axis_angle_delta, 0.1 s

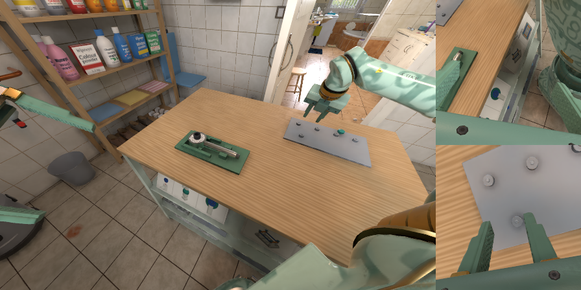R 461 -575 109, 23 -26 -94, -89 -45 -9, 37. L 385 99 280, -30 -75 -59, -70 59 -40, 110. Base. Camera 194 -36 432, 63 -31 -71, -44 -90 0

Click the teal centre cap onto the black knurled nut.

right position: -1.9 -5.2 0.0; rotation: -0.61 -0.13 0.78 5.1
left position: 0.0 0.0 0.0; rotation: 0.61 -0.79 -0.07 0.1
base: 0.0 0.0 0.0
